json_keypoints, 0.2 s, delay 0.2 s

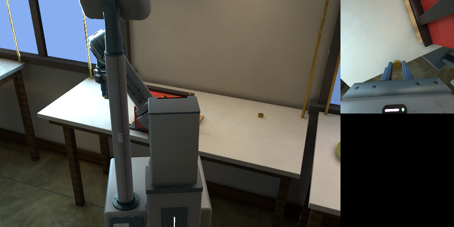R 567 261 139, -1 0 -100, -74 -67 1, 25. Base. Camera -1002 67 939, 86 -6 -50, -7 -100 0
{"arm": {"points": [567.5, 260.9, 258.9, 583.4, 276.0, 138.8, 550.1, 245.6, 139.0]}, "base": [0.0, 0.0, 0.000]}

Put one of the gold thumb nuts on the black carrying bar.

{"arm": {"points": [570.0, 185.6, 316.4, 573.2, 194.5, 196.4, 566.0, 175.8, 196.5]}, "base": [0.0, 0.0, 0.001]}
